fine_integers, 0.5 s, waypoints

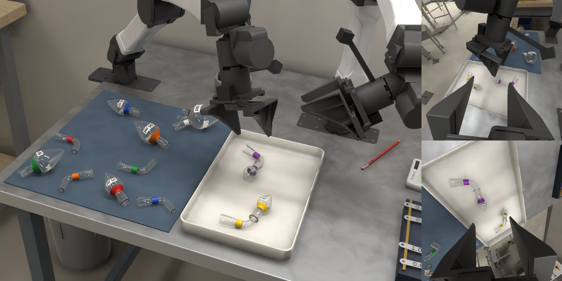R 336 151 121, 24 27 -93, 18 93 32, 70. L 325 248 208, 29 -80 -53, -95 -17 -26, 70. Camera 1228 365 738, -77 -26 -58, -35 94 4
33589,15067,12132,3259,28726,4473,7002,32502,24826,20819,17462,-16919,12102,6963

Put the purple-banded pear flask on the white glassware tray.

32583,13592,13569,3282,29035,3862,7003,32505,24830,20819,17457,-16910,12096,6964
